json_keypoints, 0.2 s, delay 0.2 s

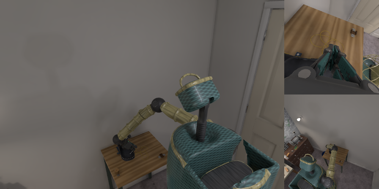R 735 118 125, 8 -64 -76, -99 -12 0, 1. Camera -470 522 1313, 82 -35 -45, -42 -91 -5
{"arm": {"points": [725.1, 194.8, 215.8, 745.2, 118.8, 124.5, 724.3, 116.3, 124.5]}}

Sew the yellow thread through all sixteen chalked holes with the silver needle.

{"arm": {"points": [728.2, 167.1, 236.5, 745.8, 103.1, 136.0, 725.9, 100.7, 136.1]}}
